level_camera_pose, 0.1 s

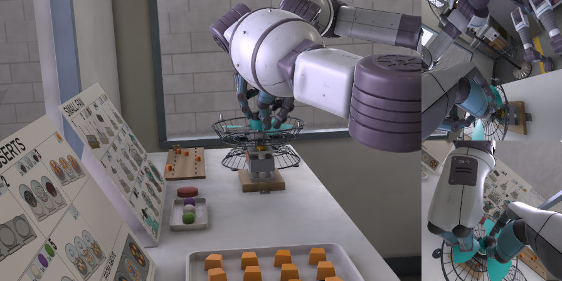R 102 205 1338, 0 100 0, -98 0 -20, 12, tips 18 36 153, 23 81 155, 9 56 79. L 129 223 1270, -14 94 32, -85 5 -52, 0, tips 21 -44 153, 25 -69 154, 8 -54 93. Base. Camera 386, -1 20 98, 100 5 0
R525551585500600500402500480012t500500500i500500500m500500500 L532556568486594532415505448000t500500500i500500500m500500500 B500500500

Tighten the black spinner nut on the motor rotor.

R525551585500600500400500496000t508523494i503477493 L532557568486594532415505448000i499497501
